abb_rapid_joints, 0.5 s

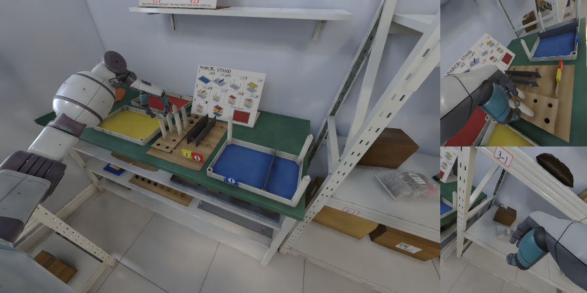R joints 35 81 19 118 78 -84 25, 589 -513 367, 1 1 -100, 100 0 1, 28, tips 21 34 153, 30 82 155, 6 82 155. L joints 65 55 -9 76 80 -88 -46, 748 577 168, 0 0 -100, -71 71 0, 33, tips 22 -32 153, 34 -84 155, 9 -85 154. Torso joints 450. Base. Head 23 42. Camera 208 32 593, 69 29 -67, 39 -92 0
T_ROB_R: MoveAbsJ [35.1,81.0,18.5,117.8,78.1,-84.3,25.0], vmax, fine, tool0;
T_ROB_R: g_MoveTo 27.6;
T_ROB_R: Set_thumb [21.1,34.1,153.1];
T_ROB_R: Set_index [29.7,82.3,154.8];
T_ROB_R: Set_middle [5.9,81.9,154.5];
T_ROB_L: MoveAbsJ [64.8,54.5,-8.7,76.3,80.3,-88.5,-46.0], vmax, fine, tool0;
T_ROB_L: g_MoveTo 33.1;
T_ROB_L: Set_thumb [21.5,-31.5,152.8];
T_ROB_L: Set_index [33.8,-84.5,154.6];
T_ROB_L: Set_middle [9.0,-85.5,154.0];
Set_torso [449.8];
Set_base [0.0,0.0,0.0];
Set_head [22.7,42.0];

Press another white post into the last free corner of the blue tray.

T_ROB_R: g_MoveTo 28.2;
T_ROB_R: Set_thumb [21.1,33.7,153.1];
T_ROB_R: Set_index [29.7,82.5,154.8];
T_ROB_R: Set_middle [5.9,81.3,153.8];
T_ROB_L: MoveAbsJ [62.4,53.9,-8.4,75.9,80.0,-86.4,-47.5], vmax, fine, tool0;
T_ROB_L: g_MoveTo 19.8;
T_ROB_L: Set_thumb [21.7,-36.9,152.9];
T_ROB_L: Set_index [33.8,-74.9,154.7];
T_ROB_L: Set_middle [9.0,-77.8,154.0];
Set_base [0.0,0.2,0.0];
Set_head [22.8,42.0];
